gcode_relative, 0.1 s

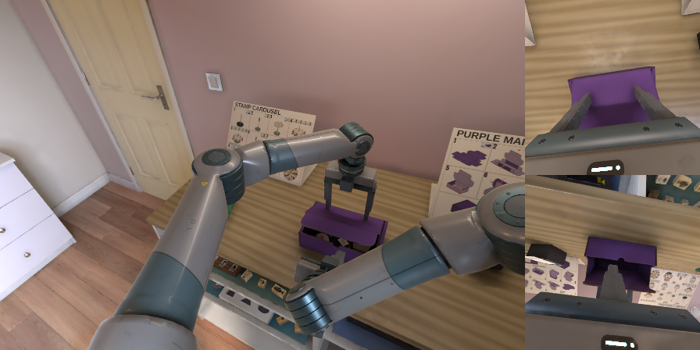R 581 132 119, 85 -4 -53, 5 100 0, 0. L 754 152 117, 7 -1 -100, -5 -100 0, 103. Base. Camera 128 67 755, 68 39 -62, 43 -90 -10

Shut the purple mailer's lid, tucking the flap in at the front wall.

T1 G91 G1 X1.6 Y-0.1 Z9.7 A0.0 B0.0 C0.0 S0.3
